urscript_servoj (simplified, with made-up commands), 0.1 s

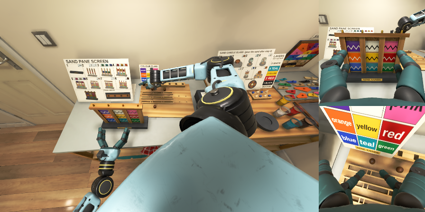R joints 45 72 -71 97 -145 56 -11, 526 -460 87, 49 -33 -81, -56 -83 0, 112, tips 18 -92 115, 19 92 115, -19 26 131, -19 -25 131. L joints 20 37 -80 106 77 32 42, 398 -55 149, 65 -75 8, -75 -66 0, 110, tips 19 63 131, 19 -63 131, -19 -63 131, -19 63 131. Torso joints 770. Base. Head -49 55. Camera 100 -55 659, 38 -43 -82, -75 -66 0
right: servoj([0.7899, 1.2524, -1.2391, 1.7016, -2.5367, 0.9702, -0.1847])
right: rq_move(0)
right: set_thumb([0.018, -0.092, 0.115])
right: set_index([0.019, 0.092, 0.115])
right: set_middle([-0.019, 0.026, 0.131])
right: set_ring([-0.019, -0.025, 0.131])
left: servoj([0.3521, 0.6532, -1.3925, 1.8458, 1.3477, 0.5522, 0.7398])
left: rq_move(4)
left: set_thumb([0.019, 0.063, 0.131])
left: set_index([0.019, -0.063, 0.131])
left: set_middle([-0.019, -0.063, 0.131])
left: set_ring([-0.019, 0.063, 0.131])
set_torso([0.770])
set_base([0.000, 0.000, 0.0000])
set_head([-0.8469, 0.9660])

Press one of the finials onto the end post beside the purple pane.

right: servoj([0.7879, 1.2424, -1.2410, 1.6845, -2.5398, 0.9619, -0.1867])
right: set_index([0.019, 0.094, 0.113])
right: set_ring([-0.019, -0.026, 0.131])
left: rq_move(5)
set_base([0.000, 0.000, 0.0003])
